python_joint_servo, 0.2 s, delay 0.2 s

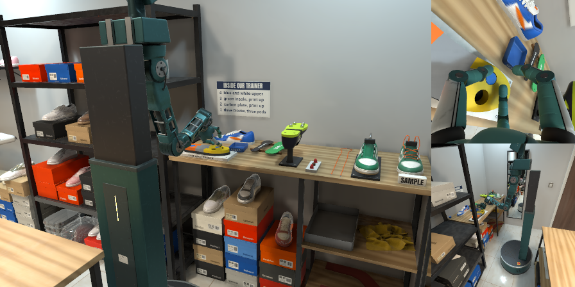R joints 4 9 107 29 -84 58, 586 -1 82, 76 -18 -62, 11 -91 40, 41, tips 0 -29 153, 24 14 152, -25 15 152. Torso joints 726. Base. Camera -941 -853 559, 84 47 -27, 48 -87 -3
arm.servo_j([0.070, 0.160, 1.868, 0.506, -1.463, 1.018])
arm.gripper.move(0.041)
arm.move_thumb(0.000, -0.029, 0.153)
arm.move_index(0.024, 0.014, 0.152)
arm.move_middle(-0.025, 0.015, 0.152)
torso.move(0.726)
base.move(0.000, 0.000, 0.000)

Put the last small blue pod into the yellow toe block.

arm.servo_j([0.064, 0.259, 1.887, 0.580, -1.668, 0.989])
arm.gripper.move(0.044)
arm.move_thumb(0.000, -0.031, 0.153)
arm.move_index(0.026, 0.015, 0.152)
arm.move_middle(-0.026, 0.015, 0.152)
